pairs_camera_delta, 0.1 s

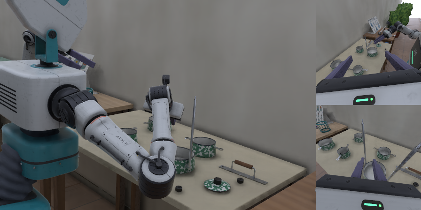R 38 56 1346, 12 33 94, 95 25 -21, 32. L -295 -159 1461, 87 49 -11, -23 19 -95, 128. Base. Camera 588, 6 -97 -25

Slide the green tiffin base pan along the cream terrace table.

R: position x=-18 y=+43 z=+22 rotation rx=-2.0 ry=-3.5 rz=-0.7 | L: position x=+0 y=+0 z=+0 | base forward=+0 left=+0 turn_left=+0.0
